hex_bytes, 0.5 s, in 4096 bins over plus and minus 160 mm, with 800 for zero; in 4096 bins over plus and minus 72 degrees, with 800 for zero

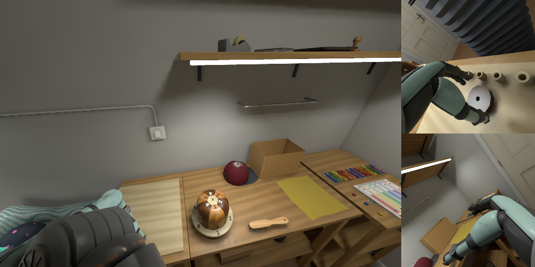R 421 464 -68, -25 2 97, 97 -6 25, 81, tips 13 -10 103, 18 89 104, 3 90 105. L -301 696 306, 0 100 -1, -89 1 45, 67, tips 12 1 104, 18 -79 105, 4 -79 105. Base. Head 46 28. Camera 1540, -1 48 88, 100 1 0

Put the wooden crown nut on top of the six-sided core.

8008008008008008000008008008008008008008008008007E48038277FE7F98002B8800800800800800800800800800800800800800800
